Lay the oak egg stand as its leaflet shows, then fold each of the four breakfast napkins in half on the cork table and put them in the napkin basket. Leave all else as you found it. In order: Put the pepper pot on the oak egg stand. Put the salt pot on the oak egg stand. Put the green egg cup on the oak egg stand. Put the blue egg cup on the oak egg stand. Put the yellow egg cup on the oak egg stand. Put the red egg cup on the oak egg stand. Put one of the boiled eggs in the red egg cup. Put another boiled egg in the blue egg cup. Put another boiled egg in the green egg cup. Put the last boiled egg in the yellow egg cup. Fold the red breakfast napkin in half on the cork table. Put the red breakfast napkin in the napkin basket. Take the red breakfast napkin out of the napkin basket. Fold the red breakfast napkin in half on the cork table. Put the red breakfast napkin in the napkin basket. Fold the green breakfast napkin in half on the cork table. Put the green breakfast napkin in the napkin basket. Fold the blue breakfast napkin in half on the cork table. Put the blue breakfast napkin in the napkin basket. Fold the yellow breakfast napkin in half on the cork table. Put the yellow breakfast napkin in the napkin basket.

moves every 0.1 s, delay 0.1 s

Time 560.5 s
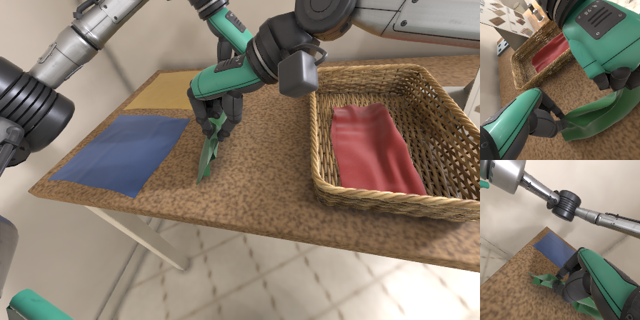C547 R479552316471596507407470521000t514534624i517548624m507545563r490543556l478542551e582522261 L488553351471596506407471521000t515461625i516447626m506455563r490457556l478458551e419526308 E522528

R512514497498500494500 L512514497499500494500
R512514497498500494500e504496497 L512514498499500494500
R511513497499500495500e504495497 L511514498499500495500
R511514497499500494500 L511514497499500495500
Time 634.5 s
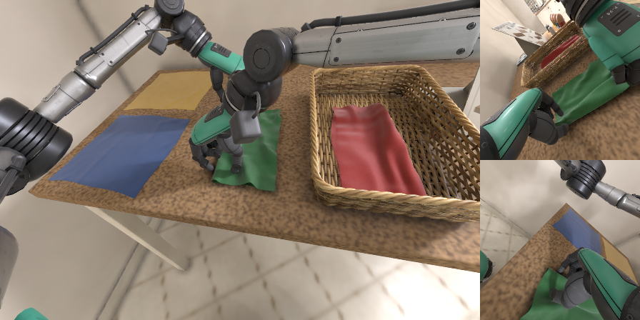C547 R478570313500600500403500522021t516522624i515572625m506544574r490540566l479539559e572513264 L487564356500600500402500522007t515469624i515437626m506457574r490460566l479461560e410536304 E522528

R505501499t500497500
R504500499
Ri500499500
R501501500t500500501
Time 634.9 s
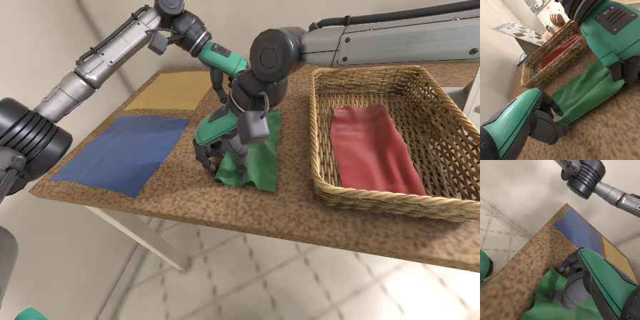C547 R480570312500600500403500522025t515520624i515575626m506544574r490540566l479539559e573513263 L487564356500600500402500522007t515469624i515437626m506457574r490460566l479461560e410536305 E522528

Rt500501500
Ri500497499
Rt500503500i500496500
R499501500t500508500i500491500
R497501500t499511500i500488500
R497501501t499503500i500495500
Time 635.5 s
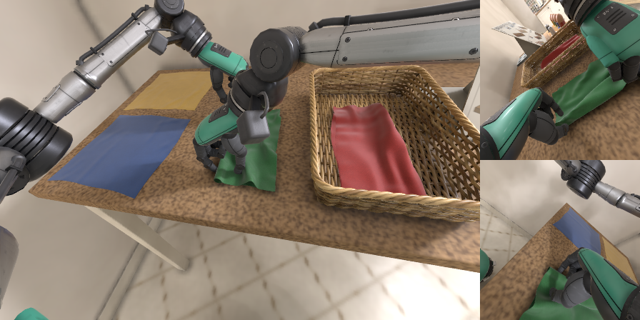C547 R480570312500600500403500522018t515524624i515571626m506544574r490540566l479539559e573513263 L487564356500600500402500522007t515469624i515437626m506457574r490460566l479461560e410536305 E522528

R497501501t501511497i502486496m500500499r500500499l500500499
R498501501t502523492i504474491m500500497r500500497l500500498
R497501500t504534486i506466484l501500497
R496500500t503525489i505477489m500500497r500500497
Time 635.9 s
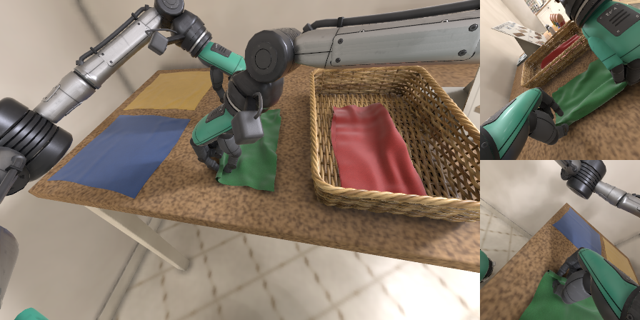C547 R479570313500600500403500522000t516539621i517553622m506544572r490540564l479539558e572514264 L487564356500600500402500522007t515469624i515437626m506457574r490460566l479461560e410536304 E522528

R496499500t503522490i504480490m500500497r500500497l501501497
R497499501t503520491i504481491m500500497
R497499501t502518493i503483493m500500497r500500497l500500498e496497501
R497500500t501514495i502486495m500500497r500501497l500500498e496497501
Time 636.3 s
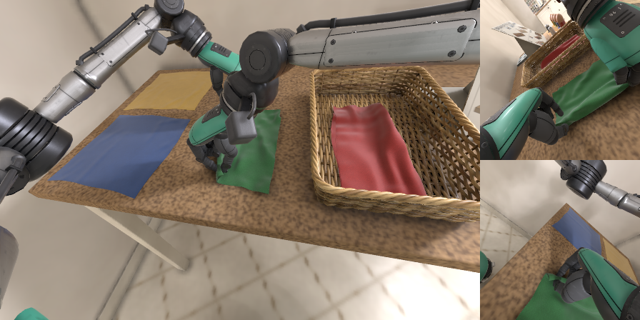C547 R477570313500600500403500522000t516539622i517554623m506544569r490540561l479540555e571514264 L487564356500600500402500522007t515469624i515437626m506457574r490460566l479461560e410536304 E522528

R497500500t501510497i502490497m500500497l500500498
R498499500t500507498i500494498m500500497r500501497l500501498
Rt500505499i500496499m500500497r500501498
Rt500503500i500499500m500501498l500501499
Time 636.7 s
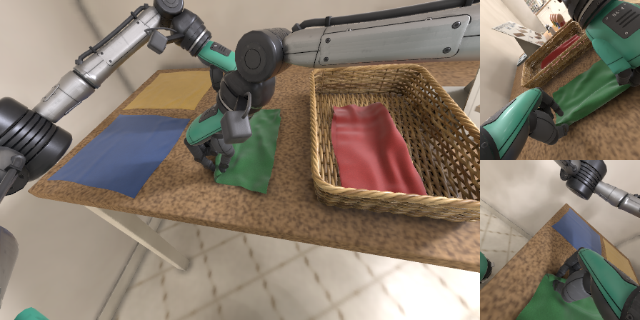C547 R476570313500600500403500522000t516538623i517553623m506544565r490541557l479540552e570513265 L487564356500600500402500522007t515469624i515437626m506457574r490460566l479461560e410536304 E522528

Rt500501500i500500501m500501500r500501500l500501500
Rt500502500i500499500m500500502r500500502l500500501
Rt500506498i501494498r500500501
Rt500508498i501492497m500499500r500501500
Rm500500498r500501498l500501499
Rm500501498
Rt501508497
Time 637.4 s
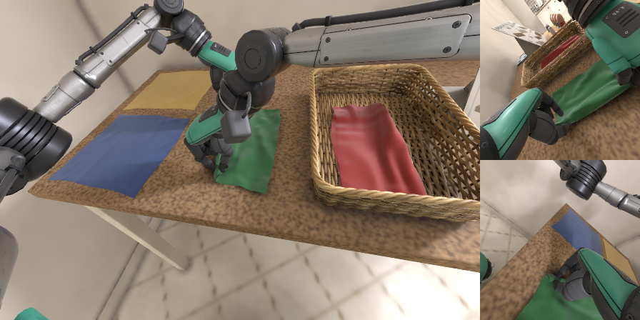C547 R476570313500600500403500522000t515539623i516554624m507544565r490542557l478541552e570513265 L487564356500600500402500522007t515469624i515437626m506457574r490460566l479461560e410536304 E522528

Rr499501499
Rm500500499
L500501500
L500503500
Rl501500499 L501505500
L501506499
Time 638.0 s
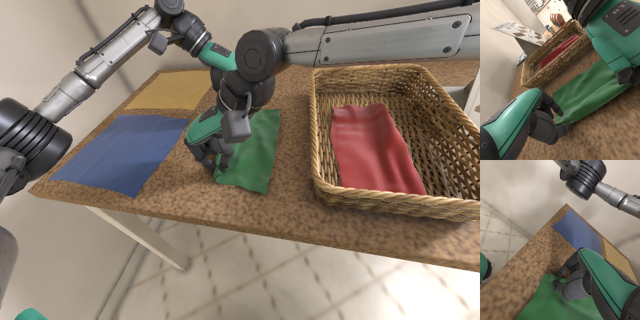C547 R476570313500600500403500522000t515539623i516554624m507545563r489543556l478542551e570513265 L487565356500600500402500522007t515469624i515437626m506457574r490460566l479461560e410537304 E522528

L502507499
L501508500e498500499
L501508500
L500507500
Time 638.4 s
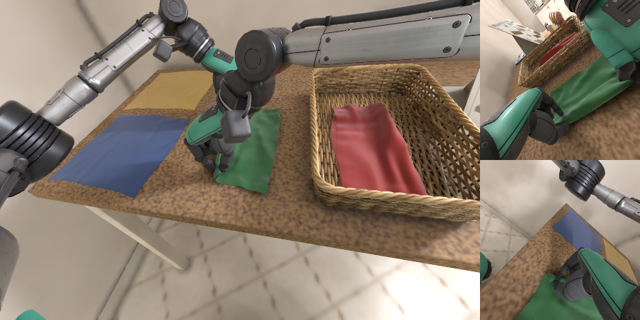C547 R476570313500600500403500522000t515539623i516553624m507545563r489543556l478542551e570513265 L487568356500600500402500522007t515469624i515437626m506457574r490460566l479461560e410537304 E522528

L500505499
L500503499
hold
hold
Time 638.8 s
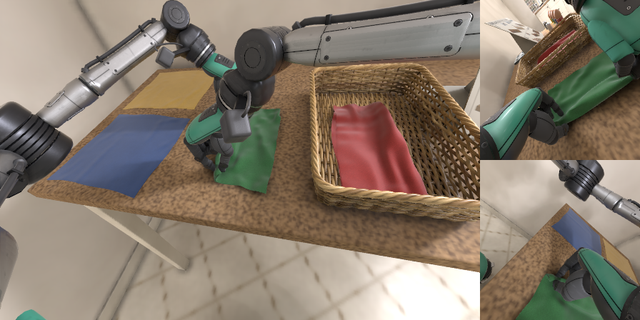C547 R476570313500600500403500522000t515539623i516553624m507545563r489543556l478542551e570513265 L487570356500600500402500522007t515469624i515437626m506457574r490460566l479461560e409538304 E522528

hold
L499501500t500495500i501506500
L497501501
L496501501i501507499
L496501501t500496500i501507499
L496501501t500496500i501506500
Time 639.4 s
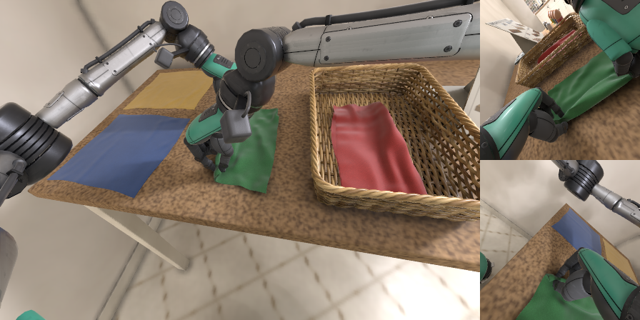C547 R476570313500600500403500522000t515539623i516554624m507545563r489543556l478542551e570513265 L487570356500600500402500522001t515465624i516442626m506457574r490460566l479461560e409538304 E522528

L497501501
L498502500t500496500i501506499
L498502500t500496500i501508498
Lt500496500
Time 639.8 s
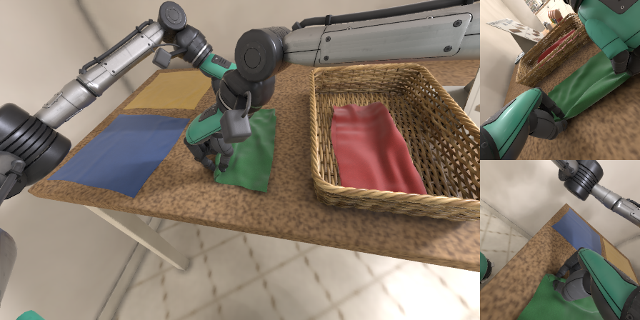C547 R476570313500600500403500522000t515539623i516554624m507545563r489543556l478542551e570513265 L486570356500600500402500522000t515462624i517445626m506457574r490460566l479461560e409538304 E522528

Lt500494500i500503499
Lt500495500i500504499
Lt501491497i502511497m500500499r500500499l500500499
Lt501485494i503518494m500500497r500500497l500500497
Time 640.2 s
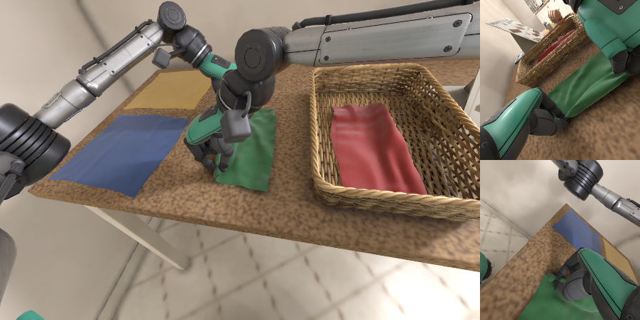C547 R476570313500600500403500522000t515539623i516553624m507545563r489543556l478542551e570513265 L485570356500600500402500522000t515460626i516446626m506457574r490460566l479461560e409538304 E522528

Lt501484494i503519493l501500497
Lt501485494i503518493m500500497r500500497
Lm500500497r500500497l501499498
Li500516494m500500497l500500498
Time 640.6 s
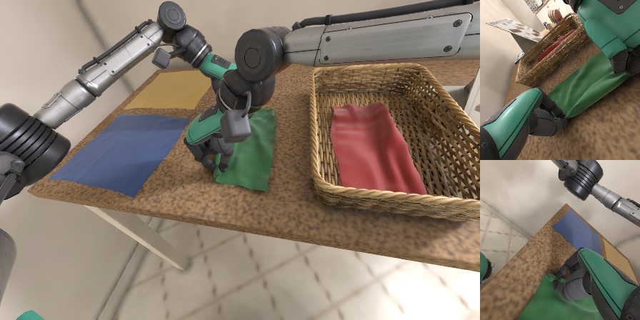C547 R476570313500600500403500522000t515539623i516553624m507545563r489543556l478542551e570513265 L485570356500600500402500522000t516461625i519447626m506457571r490460563l479461557e409538304 E522528

Lt500483494m500500497r500500497l500500498
Li501515494m500500497r500500497l500500498
Lm500500497l500499498
Lt502483495m500500497r500499497l500499498
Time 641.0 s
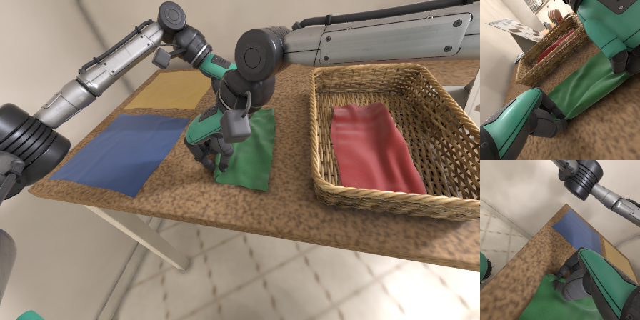C547 R476570313500600500403500522000t515539623i516553624m507545563r489543556l478542551e570513265 L485570356500600500402500522000t514462625i516448626m506457567r490460560l479460554e409538304 E522528

Lm500500497l500499498
Lm500499498
Lm500499498r499499499l500499499
Lm500499499l500499499
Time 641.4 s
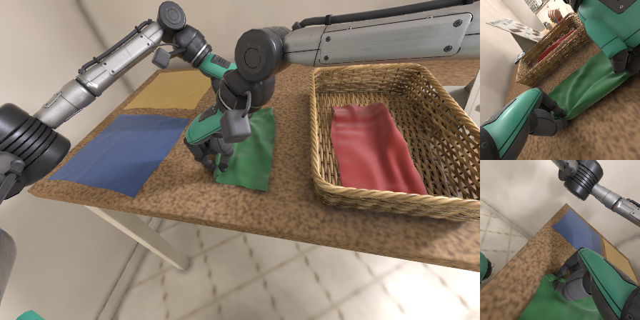C547 R476570313500600500403500522000t515539623i517553624m507545563r489543556l478542551e570513265 L485570356500600500402500522000t516461626i520447626m506456563r490459557l478459552e409538304 E522528

Lm500499499r500499499
Lr500499499
hold
hold
Lr500499500
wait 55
R501497500 L501499499
R501494500t501509497i502491497 L502495499
R503489499 L504490499
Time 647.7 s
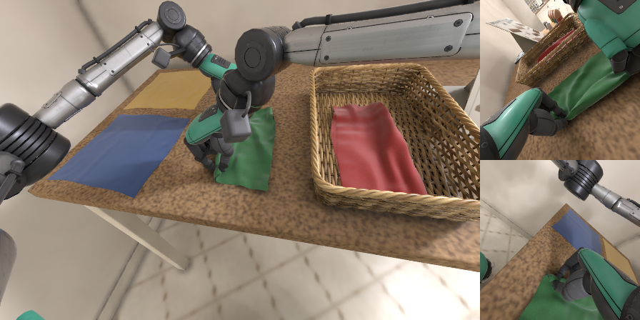C547 R476570313500600500403500522000t515539623i516553624m507545563r489543556l478542551e570513265 L485570356500600500402500522000t516461625i520447626m506455562r490457556l478458551e409538304 E522528

R504486499 L505486499t501484494i499517493
R506485498 L507484498
R509484498t500510497 L508483498
R510484498e506492495 L509483497
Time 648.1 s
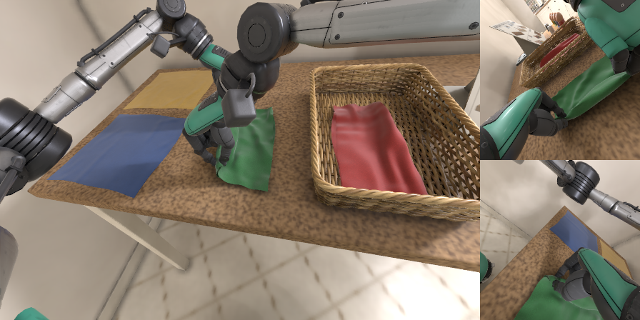C547 R478564313500600500403500522000t516538623i517553625m507545563r489543556l478542551e572511263 L488565356500600500402500522000t516461625i521448626m506455562r490457556l478458551e410536304 E522528

R510484498e506490494 L511484497
R510484497 L511483497
R510484497 L510484498
R510483498 L510484498
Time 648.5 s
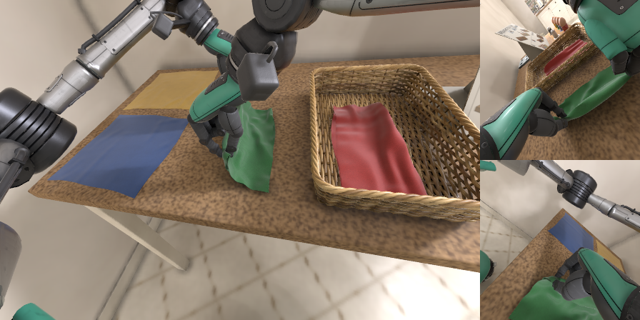C547 R482558312500600500403500522000t516539624i517553625m507545563r489543556l478542551e575508261 L492558355500600500402500522000t516461625i521448626m506455562r490457556l478458551e414534306 E522528

R510484497 L510483497
R510484497 L511483497
R510484497 L511483497e508490503
R510484498i501491496 L510484498
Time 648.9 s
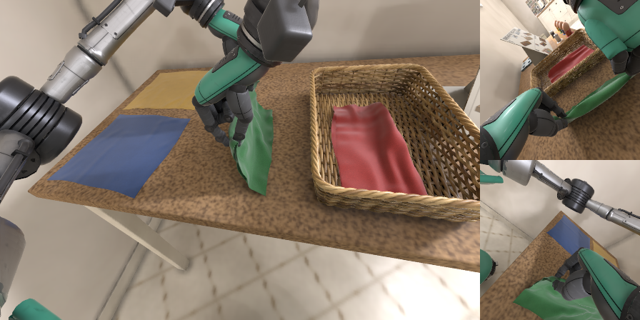C547 R487551310500600500403500522000t516539624i517553625m507545563r489543556l478542551e578506258 L496551354500600500402500522000t516461625i521448626m506455562r490457556l478458551e418531308 E522528

R510484498 L510484498500500499500
R510484498499500499500e504491493 L511484497
R511484497 L511484497500500499500
R511484497500500498500 L511484497500500498500
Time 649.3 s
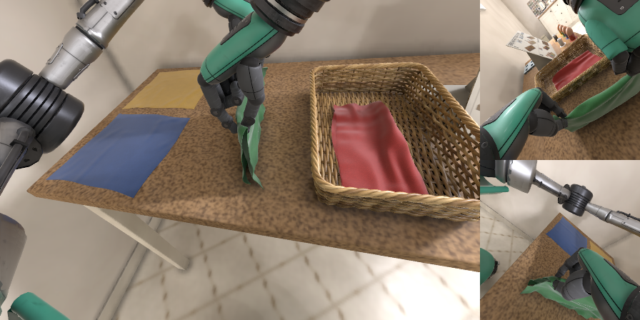C547 R491543309500600500403500522000t516539624i517554625m507545563r489543556l478542551e580503256 L501544352500600500402500522000t516461625i521448626m506455562r490457556l478458551e421527308 E522528

R510485497 L511484497
R509486498499500499500 L509486498500500499500
R508489499499500499500 L508488498500500499500
R506492499 L506491498
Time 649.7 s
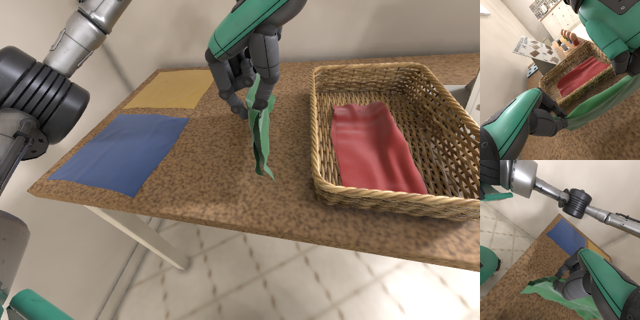C547 R496537308502600499403502522000t516539624i517554625m507545563r489543556l478542551e582501253 L505537351502600500403502522000t516461625i521448626m506455562r490457556l478458551e426524309 E522528

R504493499500500499500 L504494499500500499500
L502497499
hold
hold
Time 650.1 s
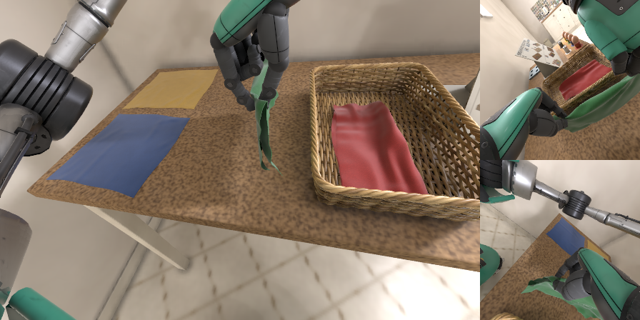C547 R498534308503600499403504522000t516539624i517554625m507545563r489543556l478542551e583500253 L507534351503600500403503522000t516461625i521448626m506455562r490457556l478458551e427523310 E522528

hold
hold
hold
hold
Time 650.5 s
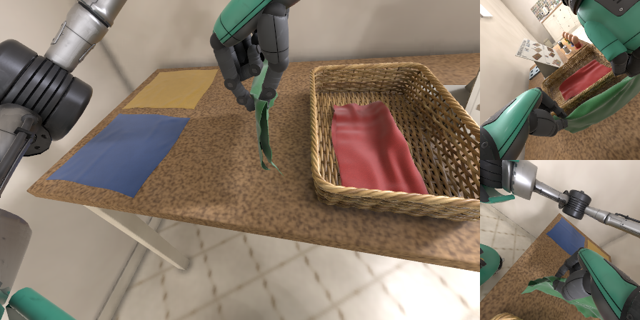C547 R498534308504600499403504522000t516539624i517554625m507545563r489543556l478542551e583500253 L507534351504600500403503522000t516461625i521448626m506455562r490457556l478458551e427523310 E522528

hold
hold
hold
hold
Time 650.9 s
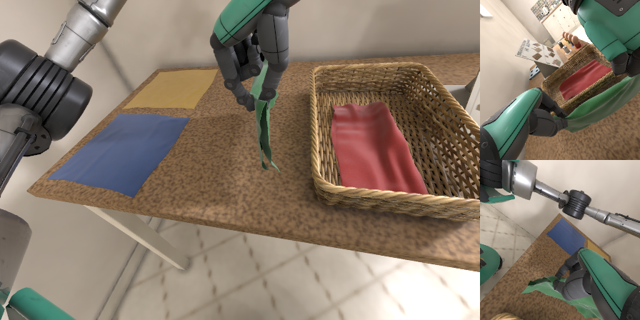C547 R498534308504600499403504522000t516539624i517554625m507545563r489543556l478542551e583500253 L507534351504600500403503522000t516461625i521448626m506455562r490457556l478458551e427523310 E522528

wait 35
R503497498 L503497499
R506494498 L506494498
R510491497500500499500 L510490497499500499500
R512488496 L512488497
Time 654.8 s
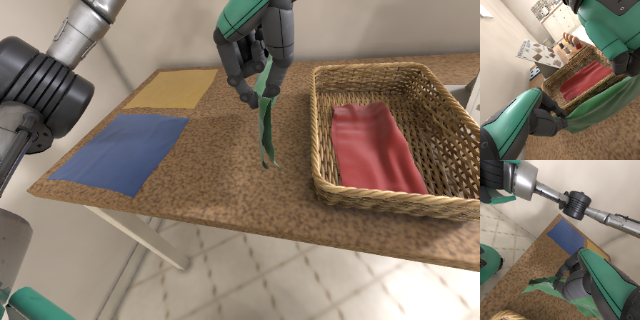C547 R499533307504600499403504522000t516539624i517554625m507545563r489543556l478542551e583500252 L509533350504600499403504522000t516461625i521448626m506455562r490457556l478458551e428523310 E522528

R514486496500500499500e505494493 L515487496500500499500
R517486495499500498500e506493491 L517486495500500498500
R519488495e508496491 L518487494
R520491494499500498500e509498491 L520490494500500498500
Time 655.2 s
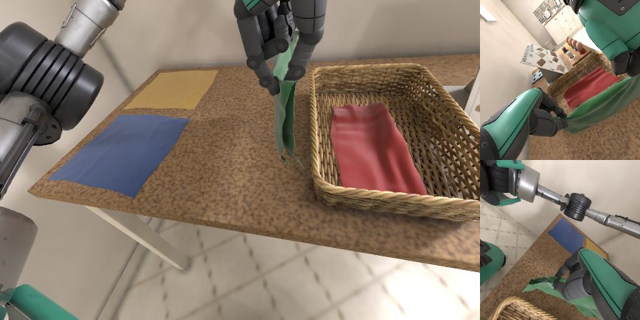C547 R506527306506600498403506523000t516539624i517554625m507545563r489543556l478542551e586498249 L516528349506600498403506522000t516461625i521448626m506455562r490457556l478458551e434520310 E522528

R521492494500500497500 L521493494500500497500
R521494494500499497500 L521495494500500497500
R521497494499499497500 L521497494499500497500
R522499494499500497500 L522498494499500497500e512497500
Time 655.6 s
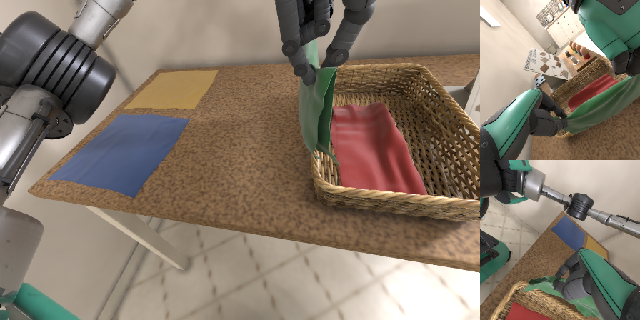C547 R515525303509600498403509522000t516539624i517554625m507545563r489543556l478542551e590498245 L525525346509600498403510522000t516460625i521448626m506455562r490457556l478458551e439519310 E522528

R522500494499500497500 L523500494500500497500e511497500
R522500494499500497500 L522500494500500497500
R522502494499500497500 L521502494500500497500
R522503494499500497500e509501490 L522503494500500497500
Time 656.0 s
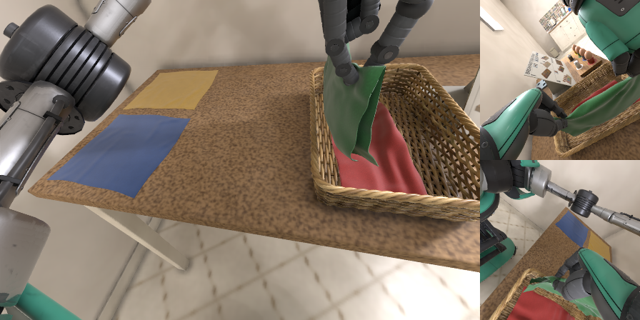C547 R525525300513599497403514522000t516539624i517554625m507545563r489543556l478542551e595499241 L535525343513599497403514522000t515460625i521448626m506455562r490457556l478458551e445518310 E522528

R522504494e510501488 L522504495
R521504494500500498500 L522505495499500498500
R521506495 L521506495
R521507495499500498500 L521507495500500498500
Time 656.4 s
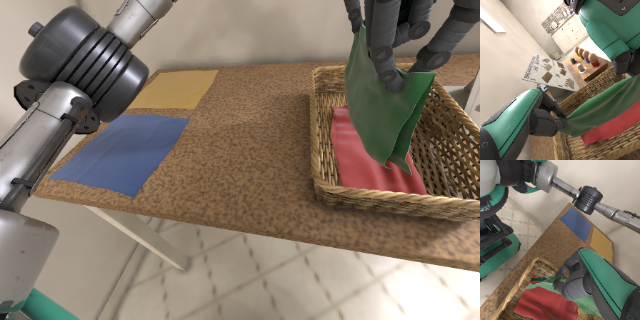C547 R535527298516599497404517522000t516539624i517554625m507545563r489543556l478542551e599500236 L545527341516599496404517522000t515460625i521448626m506455562r490457556l478458551e450519310 E522528

R521507495499500498500 L521508495
R521508495499500498500 L521508495500500498500
R521508495500500498500 L521508495500500498500
R521508495500500498500e508503488 L521508495500500498500
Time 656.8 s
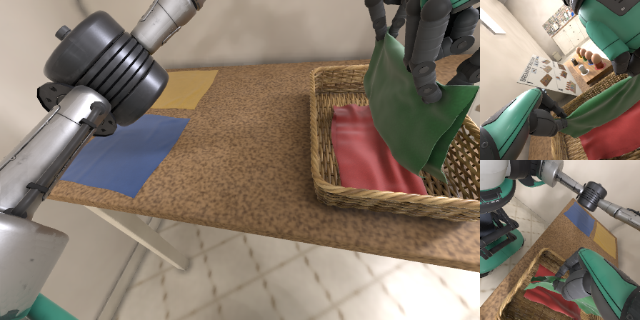C547 R544530296519598495404519522000t516539624i517554625m507545563r489543556l478542551e604503232 L554530339519598496404519522000t515460625i521448626m506455562r490457556l478458551e456520309 E522528

R520508496 L520508496
R519508496 L520508496
R518509496 L518509496
R515508497 L515508497
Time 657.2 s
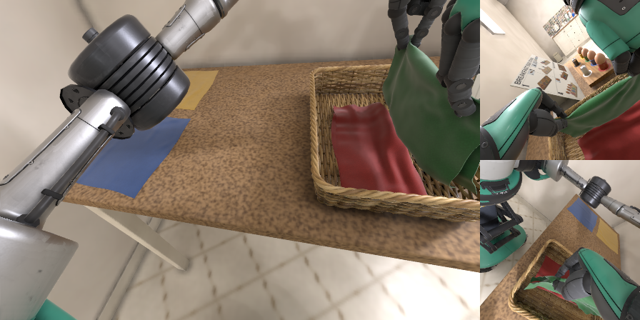C547 R553535294520598496405520522000t516539624i517554625m507545563r489543556l478542551e607506227 L563535337520598495405520522000t515460625i521448626m506455562r490457556l478458551e463522308 E522528

R511505498 L511505499
R507503499 L507503499
R504502499 L503502499
L501501499
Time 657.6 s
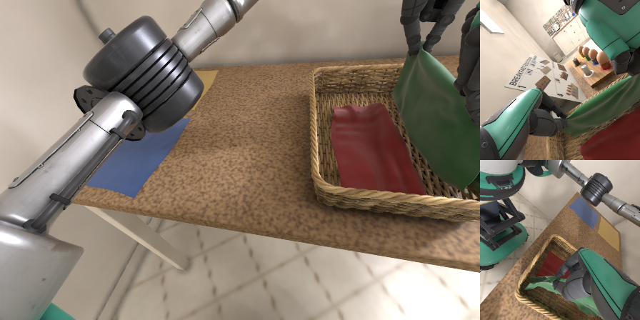C547 R557537293520598496405520522000t516539624i517554625m507545563r489543556l478542551e609508224 L567537336520598496405520522000t515460625i521448626m506455562r490457556l478458551e468522306 E522528

hold
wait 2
R499502500 L499502500
R498505501 L498505500e495500502
R497508501 L498508501
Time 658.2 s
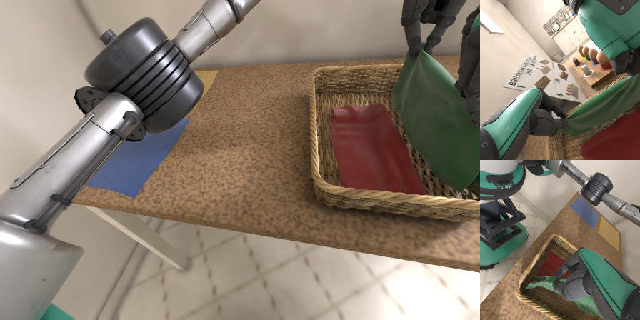C547 R558537293520598496405521522000t516539624i517554625m507545563r489543556l478542551e609509224 L567538336520598496405521522000t515460625i521448626m506455562r490457556l478458551e468523306 E522528

R497509501 L497509502
R496511502 L495512502
R494513502 L493513502
R492513502e499500502 L492513502
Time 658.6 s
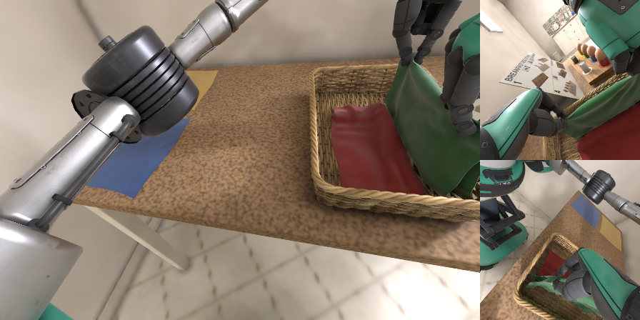C547 R556542294520598495405521522000t516539624i517554625m507545563r489543556l478542551e610510225 L566542337520598496405520522000t515460625i521448626m506455562r490457556l478458551e465525307 E522528

R491512502 L491512503
R490511502 L491511502
R490512502 L490511502
R490512503 L490512503
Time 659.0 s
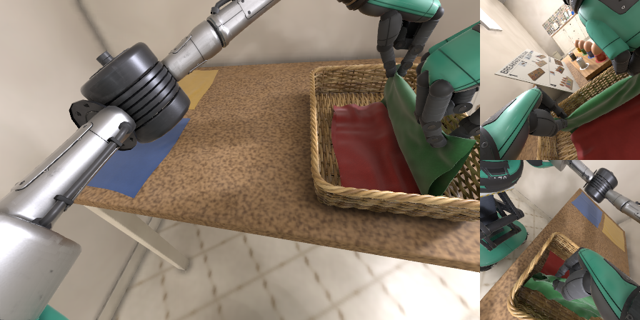C547 R552547295520598495405521522000t516539624i517554625m507545563r489543556l478542551e609510226 L562547338520598496405521522000t515460625i521448626m506455562r490457556l478458551e460528309 E522528

R490512503 L490512503
R490511503 L490512503
R490511502500500501500 L490511503500500501500
R490511502501500502500 L490511502500500502500
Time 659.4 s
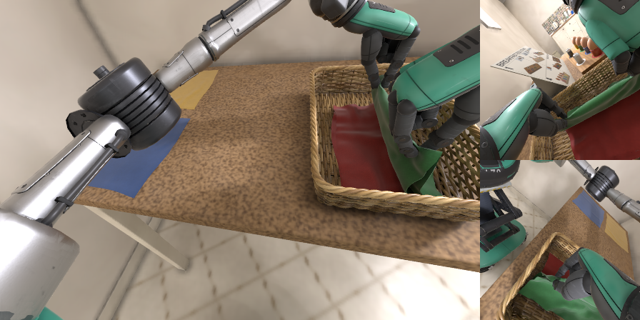C547 R548552297520598495405521522000t516539624i517554625m507545563r489543556l478542551e608512229 L558553340520598496405521522000t515460625i521448626m506455562r490457556l478458551e456532310 E522528

R490511502 L490511502500500502500
R490511502501500502500 L490511502500500502500
R490511503 L489511503e490502501
R490511503500500502500 L489511503500500502500
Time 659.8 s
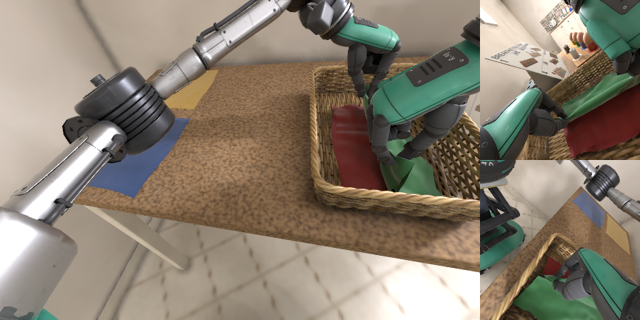C547 R544557298518598496404519522000t516539624i517554625m507545563r489543556l478542551e608514231 L554557341518598496404519522000t515460625i521448626m506455562r490457556l478458551e452535311 E522528

R489510502500500502500 L489509502501500502500
R490508502501500502500e498501504 L490509501501500502500
R492507501501500502500e498500503 L492507502500500502500
R494505501 L494505501
